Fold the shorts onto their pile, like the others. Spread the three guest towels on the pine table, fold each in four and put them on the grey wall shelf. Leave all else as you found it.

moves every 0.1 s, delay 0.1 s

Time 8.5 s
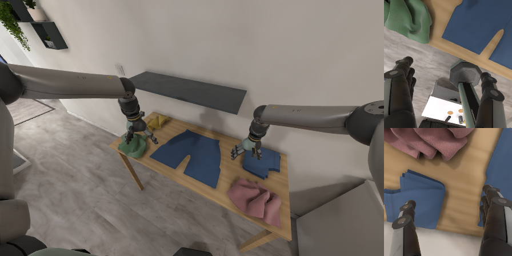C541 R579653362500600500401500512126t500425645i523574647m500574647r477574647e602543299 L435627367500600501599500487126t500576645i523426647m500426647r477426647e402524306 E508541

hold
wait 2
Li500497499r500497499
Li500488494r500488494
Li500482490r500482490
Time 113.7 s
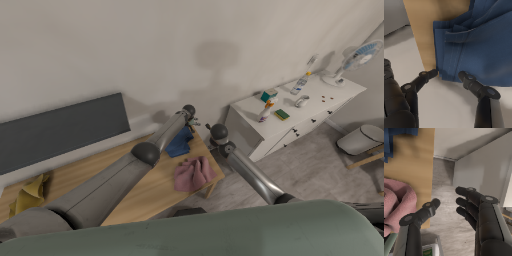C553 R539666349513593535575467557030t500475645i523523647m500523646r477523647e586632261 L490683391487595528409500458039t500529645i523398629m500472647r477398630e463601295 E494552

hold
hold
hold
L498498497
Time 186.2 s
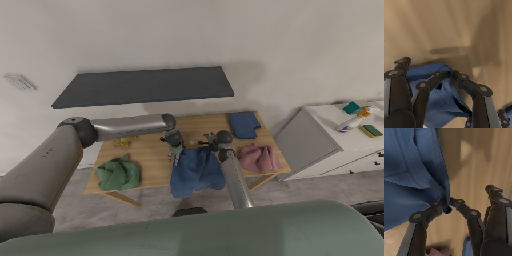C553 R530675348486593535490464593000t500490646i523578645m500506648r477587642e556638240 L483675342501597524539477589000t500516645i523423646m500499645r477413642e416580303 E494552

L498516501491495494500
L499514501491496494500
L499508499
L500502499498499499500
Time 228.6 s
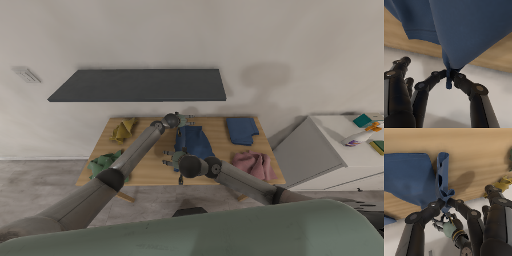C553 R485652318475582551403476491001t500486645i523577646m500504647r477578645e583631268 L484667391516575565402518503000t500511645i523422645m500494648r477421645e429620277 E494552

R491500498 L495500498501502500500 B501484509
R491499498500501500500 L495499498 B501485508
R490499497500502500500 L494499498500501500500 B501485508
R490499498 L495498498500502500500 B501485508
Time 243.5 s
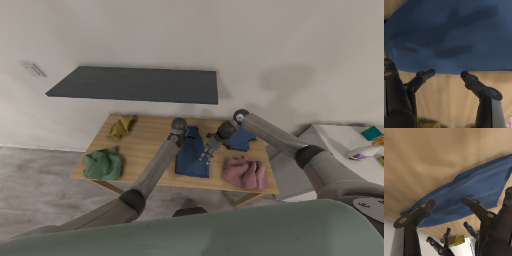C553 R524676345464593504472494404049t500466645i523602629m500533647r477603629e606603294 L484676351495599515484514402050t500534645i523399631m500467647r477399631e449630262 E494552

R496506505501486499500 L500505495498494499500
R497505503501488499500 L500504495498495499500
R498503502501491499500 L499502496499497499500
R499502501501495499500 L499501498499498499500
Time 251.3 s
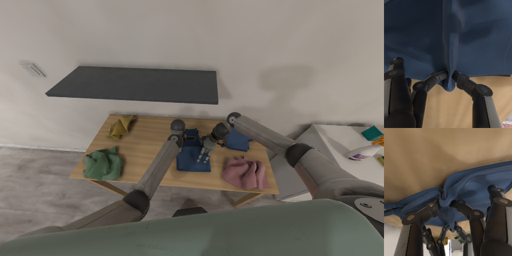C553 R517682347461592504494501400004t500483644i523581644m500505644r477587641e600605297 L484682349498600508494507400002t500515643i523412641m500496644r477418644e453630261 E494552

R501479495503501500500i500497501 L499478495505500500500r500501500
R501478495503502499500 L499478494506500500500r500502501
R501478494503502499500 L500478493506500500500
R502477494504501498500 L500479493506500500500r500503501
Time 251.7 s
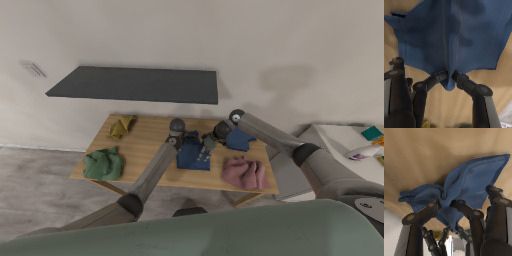C553 R517672345462592509491506401004t500483644i523578645m500505644r477587641e604602296 L484672347497599516493516402002t500515643i523412641m500496644r477420644e448632259 E494552

R502478493504501498500 L501479493506501501500r500501500
R502478494503502499500 L501478493506501500500r500501500
R502478494503502499500e508486505 L501478494505501500500
R501477494503502499500e509480508 L501478495504501500500
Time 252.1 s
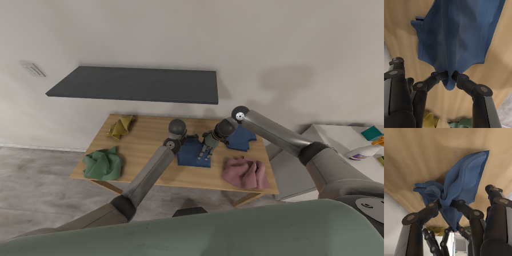C553 R519663343464592515489511401004t500483644i523578645m500505644r477587641e608600295 L485663344497597525493525403002t500515643i523412641m500495644r477422645e441632257 E494552

R502478494502502499500e508480508 L501478496504501499500
R502478494502502499500e507480508 L501478495504502499500
R502478494502502499500e507480508 L501478495504502500500
R502477493502502499500e507477509 L501478495504501500500
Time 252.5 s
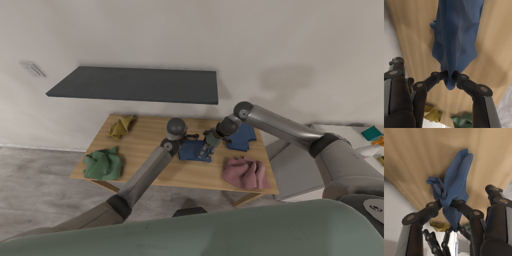C553 R520654341466592519486515402004t500483644i523578645m500505644r477587641e612591299 L486654343498595531490531405002t500515643i523412641m500495645r477422645e438632258 E494552

R503478493502502499500e506477508 L502478495504501500500e491496509
R503478494501502499500e506479507 L502478495504502500500
R503478494501503499500e504479507 L503479495503502499500
R503478493501503499500e505476507 L503478496503502499500
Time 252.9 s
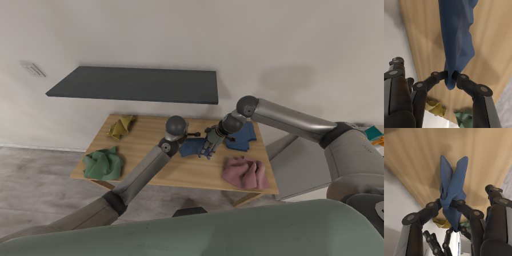C553 R521645339467592522484518403004t500483644i523578645m500505644r477587641e615581302 L487645341499593536489536407002t500515643i523412641m500495645r477422645e434630261 E494552

R504478493501502499500m500470480e504476506 L503478496503502500500
R504479493501502499500e504477505 L503480496503502500500
R503482494501502499500e503478505 L503482496502502500500
R503485495501502499500e502481504 L503485496502502500500
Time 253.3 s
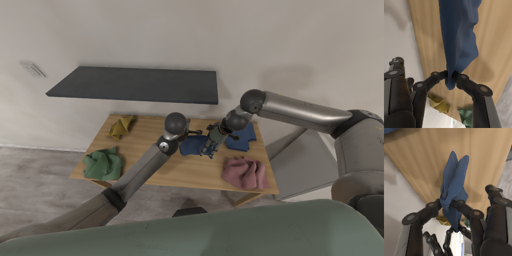C553 R523636336469592526480520404004t500483644i523578645m500505644r477587641e617571304 L490635340501591541486541410002t500515643i523412641m500495645r477422645e433629264 E494552

R502489496e500485503 L502489498
R501493497500501500500e500491501 L500493498
hold
hold
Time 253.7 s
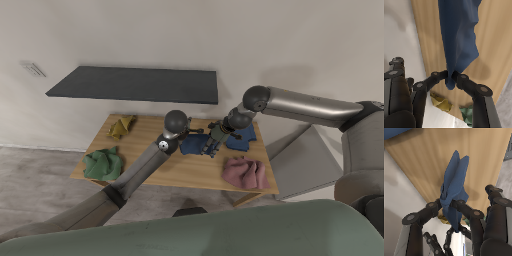C553 R524632335470592527478521405004t500483644i523578645m500505644r477587641e617565305 L491631339501591542485542410002t500515643i523412641m500495645r477422645e433628266 E494552

hold
hold
hold
L499499499
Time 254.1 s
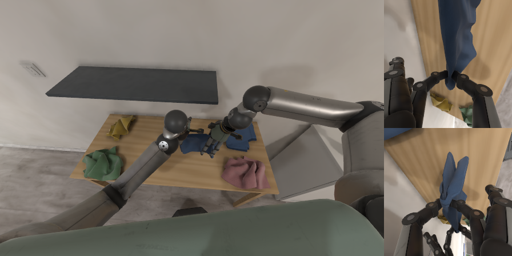C553 R524632335470592527478521405004t500483644i523578645m500505644r477587641e617564305 L491631339501591542485542410002t500515643i523412641m500495645r477422645e433627266 E494552

hold
hold
hold
hold
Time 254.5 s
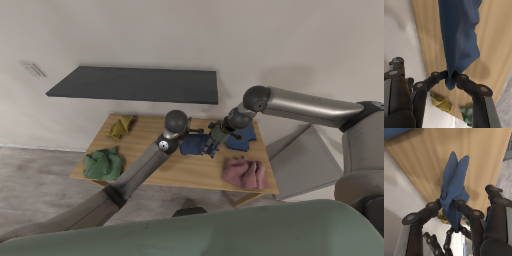C553 R524632335470592527478521405004t500483644i523578645m500505644r477587641e617564305 L491631339501591542485542410002t500515643i523412641m500495645r477422645e433627266 E494552

hold
hold
hold
hold
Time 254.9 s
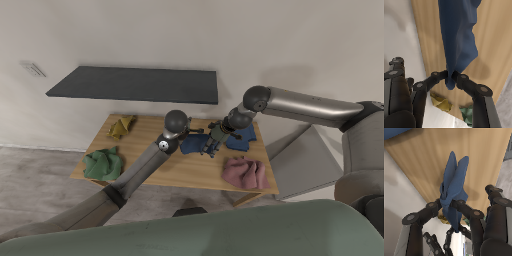C553 R524632335470592527478521405004t500483644i523578645m500505644r477587641e618564305 L491631339501591542485542410002t500515643i523412641m500495645r477422645e433627266 E494552

hold
hold
hold
hold
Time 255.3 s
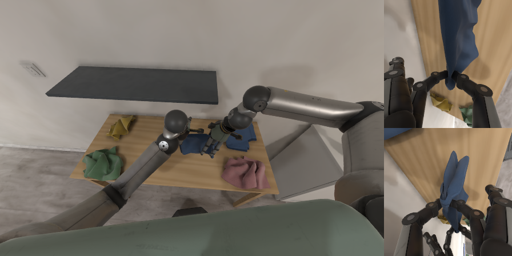C553 R524632335470592527478521405004t500483644i523578645m500505644r477587641e617564305 L491631339501591542485542410002t500515643i523412641m500495645r477422645e433627266 E494552

hold
hold
hold
hold
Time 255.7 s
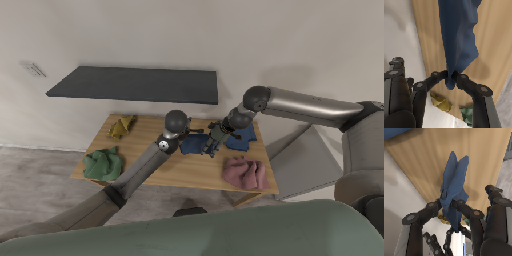C553 R524632335470592527478521405004t500483644i523578645m500505644r477587641e617564305 L491631339501591542485542410002t500515643i523412641m500495645r477422645e433627266 E494552

hold
hold
hold
hold
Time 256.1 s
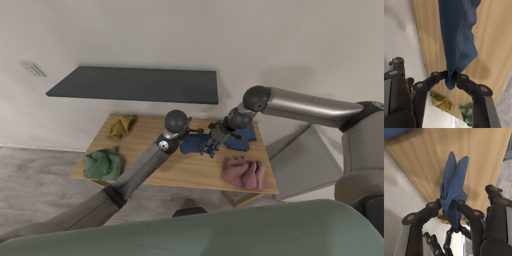C553 R524632335470592527478521405004t500483644i523578645m500505644r477587641e617564305 L491631339501591542485542410002t500515643i523412641m500495645r477422645e433627266 E494552

hold
hold
hold
hold
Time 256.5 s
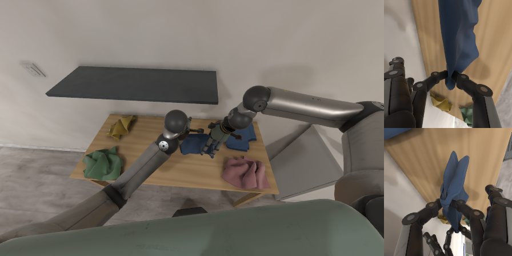C553 R524632335470592527478521405004t500483644i523578645m500505644r477587641e617564305 L491631339501591542485542410002t500515643i523412641m500495645r477422645e433627266 E494552

hold
hold
hold
hold
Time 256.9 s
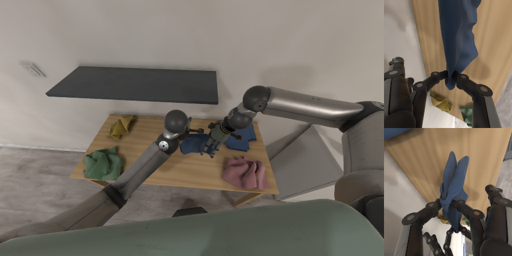C553 R524632335470592527478521405004t500483644i523578645m500505644r477587641e617564305 L491631339501591542485542410002t500515643i523412641m500495645r477422645e433627266 E494552

hold
hold
hold
hold
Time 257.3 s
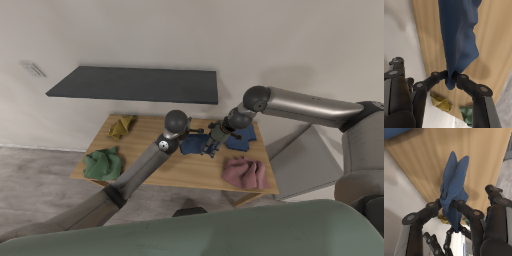C553 R524632335470592527478521405004t500483644i523578645m500505644r477587641e617564305 L491631339501591542485542410002t500515643i523412641m500495645r477422645e433627266 E494552

hold
hold
hold
hold
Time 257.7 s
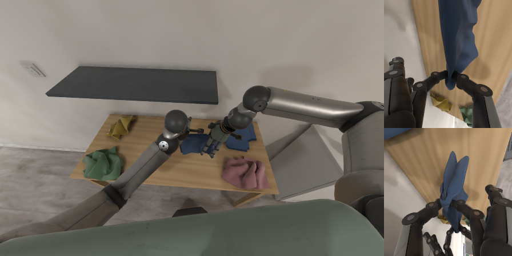C553 R524632335470592527478521405004t500483644i523578645m500505644r477587641e617564305 L491631339501591542485542410002t500515643i523412641m500495645r477422645e433627266 E494552

hold
hold
hold
hold
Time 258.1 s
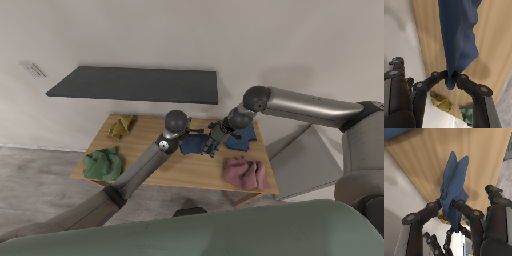C553 R524632335470592527478521405004t500483644i523578645m500505644r477587641e617564305 L491631339501591542485542410002t500515643i523412641m500495645r477422645e433627266 E494552

B501498496
B504492485
B508483471
B512475458
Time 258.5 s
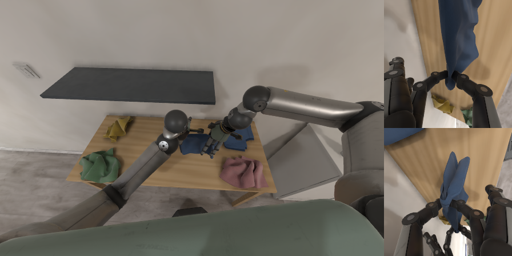C553 R525632335470592527478521405004t500483644i523578645m500505644r477587641e619565306 L491631340501591542485542410002t500515643i523412641m500495645r477422645e435628267 E494552

B515468447
B516463438
B517459431
B518458428
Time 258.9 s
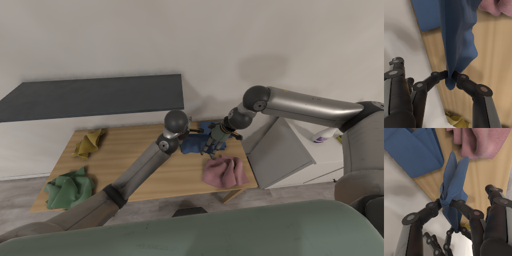C553 R524632335470592527478521405004t500483644i523578645m500505644r477587641e613564306 L491632339501591542485542410002t500515643i523412641m500495645r477422645e430627262 E494552

B518458428
B517461433
B516464438
B514469447
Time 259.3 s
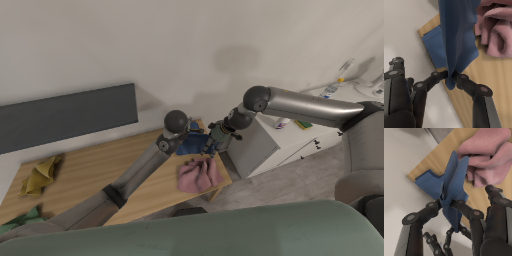C553 R524632335470591527478521405004t500483644i523578645m500505644r477587641e613564306 L491632339501591542485542410002t500515643i523412641m500495645r477422645e429627263 E494552

B511476458
B507484472
B503492486
hold
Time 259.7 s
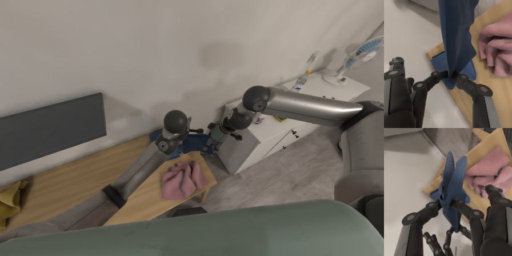C553 R523632334470591527478521405004t500483644i523578645m500505643r477587641e615564305 L490631339501591542485542410002t500515643i523412641m500495645r477422645e430627265 E494552

hold
hold
hold
hold
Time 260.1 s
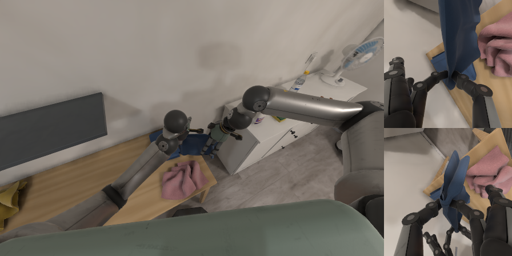C553 R524632335470592527478521405004t500483644i523578645m500505643r477587641e618564306 L491631340501591542485542410002t500515643i523412641m500495645r477422645e434628267 E494552

hold
hold
hold
hold
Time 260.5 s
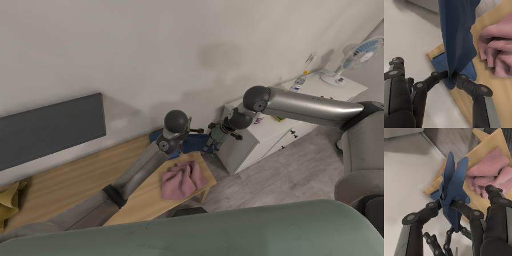C553 R524632335470592527478521405004t500483644i523578645m500505643r477587641e617564305 L491631339501591542485542410002t500515643i523412641m500495645r477422645e433627266 E494552

hold
hold
L500499499
hold
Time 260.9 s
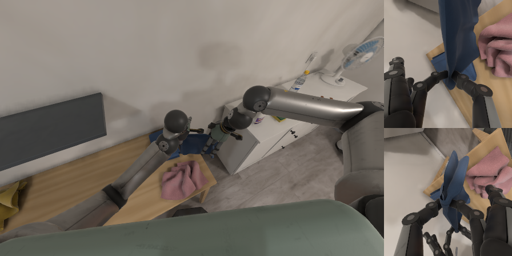C553 R524632335470592527478521405004t500483644i523578645m500505643r477587641e617564305 L491632339501591542485542410002t500515643i523412641m500495645r477422645e433627266 E494552

hold
hold
hold
hold
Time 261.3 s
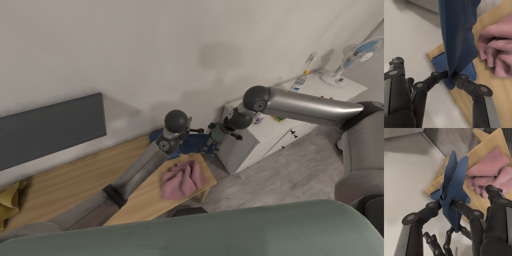C553 R524632335470592527478521405004t500483644i523578645m500505643r477587641e618564305 L491632340501591542485542410002t500515643i523412641m500495645r477422645e433627267 E494552

hold
hold
hold
hold
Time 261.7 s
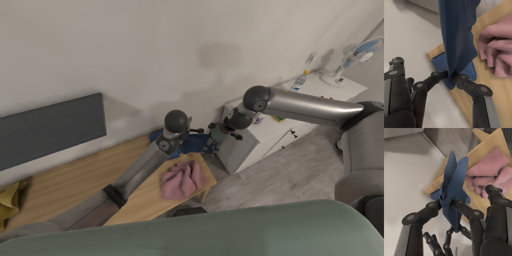C553 R524632335470592527478521405004t500483644i523578645m500505643r477587641e618564305 L491631340501591542485542410002t500515643i523412641m500495645r477422645e433627267 E494552

hold
hold
hold
hold
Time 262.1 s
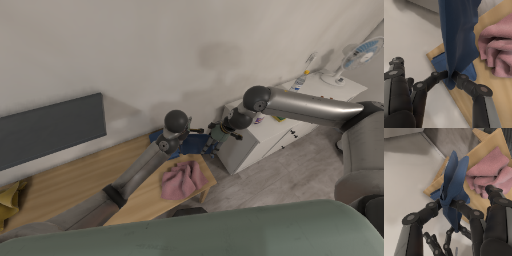C553 R524632335470592527478521405004t500483644i523578645m500505643r477587641e618564305 L491631340501591542485542410002t500515643i523412641m500495645r477422645e433627267 E494552

hold
hold
hold
hold
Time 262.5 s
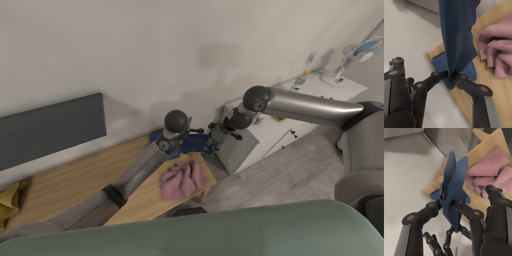C553 R524632335470592527478521405004t500483644i523578645m500505643r477587641e618564305 L491632340501591542485542410002t500515643i523412641m500495645r477422645e433627266 E494552

hold
hold
hold
hold
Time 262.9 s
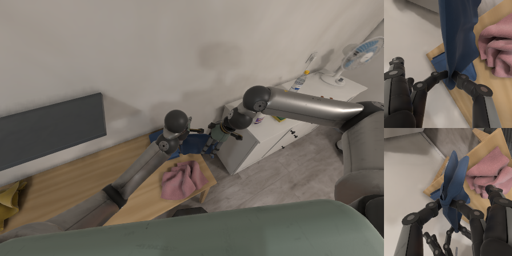C553 R524632335470592527478521405004t500482644i523578645m500505643r477587641e618564305 L491632340501591542485542410002t500515643i523412641m500495645r477422645e433627267 E494552

hold
hold
R497499499500502501500 L497499502500502500500
R494499500500503501500e497496504 L495499505500504501500
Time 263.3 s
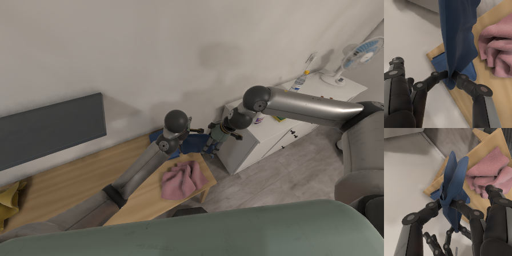C553 R524632335470592527478521405004t500482644i523578645m500505643r477587641e618564305 L491631340501591542485542410002t500515643i523412641m500495645r477422645e433627267 E494552

R491499502500505502500e495494506 L493499509499506502500
R488498503500507503500e494496507 L492499514499507503500
R486499504499509504500e490500508 L491499517499509503500
R485498505499510504500 L490498519500511503500
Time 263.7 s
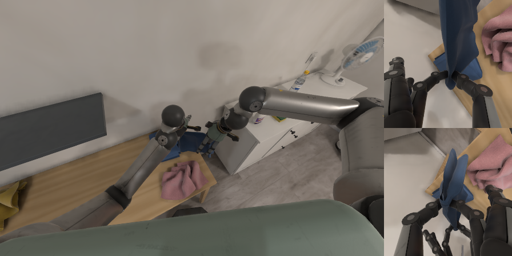C553 R520632336469590529469519407004t500482644i523578645m500504643r477587641e615563307 L488632345502591540474540412002t500515643i523412641m500495645r477422645e436628266 E494552

R484498506500511504500 L489498519500511504500
R484498506500510505500 L489499518499511504500
R484499506500510505500 L489499519499511504500
R485499507500510504500 L490499519499510503500
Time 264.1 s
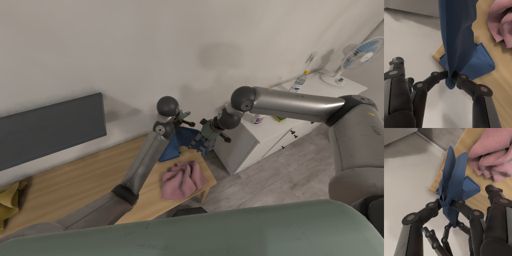C553 R513632340467589533454515413004t500482644i523578645m500504643r477587641e610564311 L484632354505592538458536417002t500515643i523412641m500495645r477422645e443628267 E494552

R485499507500510504500 L490498519499511503500
R485499508500511505500 L489498519500511504500
R485499508500511505500 L489498519500511504500
R485499509500510504500 L490499519499510504500
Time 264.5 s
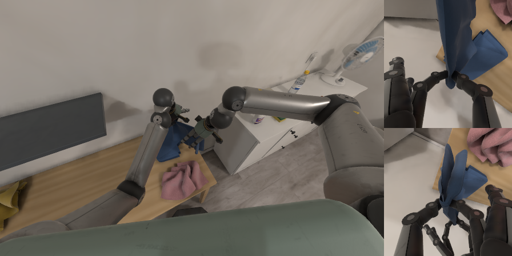C553 R507632343467587538439511421004t500482644i523578645m500504643r477587641e604566314 L479632363506593536442532425001t500515643i523412641m500495645r477422645e448626270 E494552

R486500509500509504500 L491499519500510505500
R486500510501509503500 L491500520500510505500
R487501510501510503500 L492501520500510505500
R487502510501510503500 L493502521499509505500
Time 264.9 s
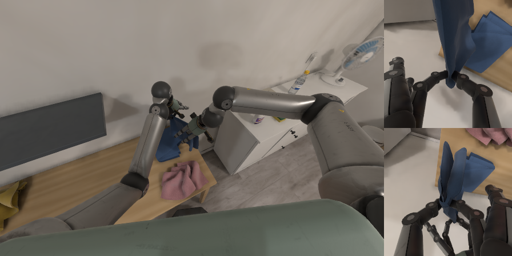C553 R500632348468585542428507431004t500482644i523578645m500504643r477587641e598568317 L476632371505594533429527434001t500514643i523412641m500495645r477422645e451622276 E494552

R486503511501509503500 L495502521499509505500
R486504511501509503500 L496502521500510504500
R487505512501510503500 L496504521500510504500
R487505512501509503500 L497504521500509505500
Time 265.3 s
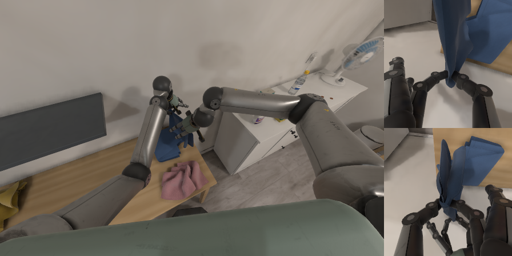C553 R494634354471583547418504442004t500482644i523578645m500504643r477587641e590570320 L474634381504595531419521446001t500514643i523412641m500495645r477422645e453617282 E494552

R488504511501508503500 L497503519500508505500
R490503510501507503500 L498503516500508504500
R493502507501506502500 L499502512500506502500
R495501504501504501500e492500502 L499501508500504502500
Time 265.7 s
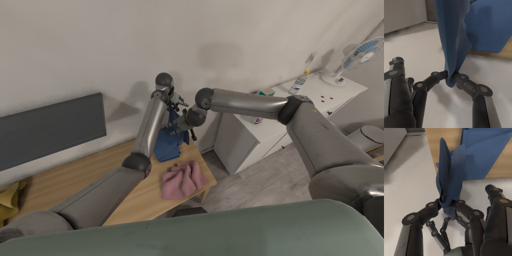C553 R490636359472582551413501451004t500482644i523578645m500504643r477587641e584572321 L473636388501596529412515455001t500514643i523412641m500495645r477422645e454611288 E494552

R498501501e496499501 L499499503
Re499500500 L499499500
R500499498500500500500
R500498498
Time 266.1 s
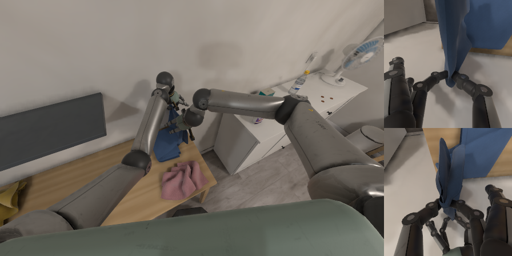C553 R488637361474581552411500455004t500482644i523578645m500504643r477587641e582572321 L473636391501596529410513458001t500514643i523412641m500495645r477422645e454609290 E494552

hold
hold
hold
hold
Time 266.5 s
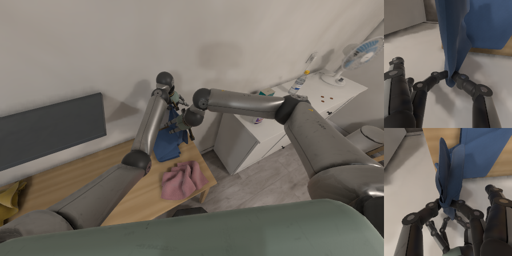C553 R488637361473581552411500455004t500482644i523578645m500504643r477587641e582572321 L473636391501596529410513458001t500514643i523412641m500495645r477422645e454609290 E494552

hold
hold
hold
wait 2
R500501498 L499501499
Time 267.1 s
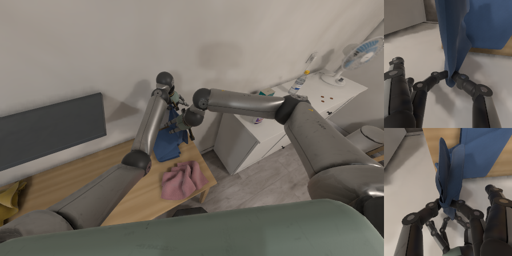C553 R488637361473581552411500455004t500482644i523578645m500504643r477587641e582572321 L473636391501596529410513458001t500514643i523412641m500495645r477422645e454609290 E494552

R500504497 L499504498
R500507497 L498508497501500499500
R499510496 L498509497
R498511495 L496510496501501499500
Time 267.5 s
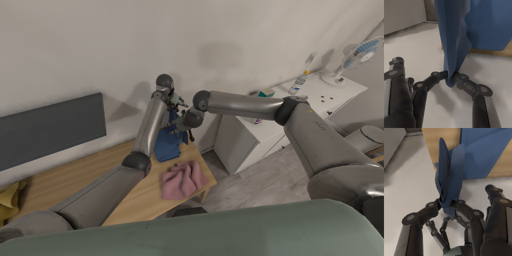C553 R488639361473581552411500455004t500482644i523578645m500504643r477587641e582573321 L472639390501596529410514458001t500514643i523412641m500495645r477422645e454610289 E494552

R496511495 L495511496501501499500
R494510494 L493511495
R492509493 L492509495501500499500
R491509492 L490508494501501498500
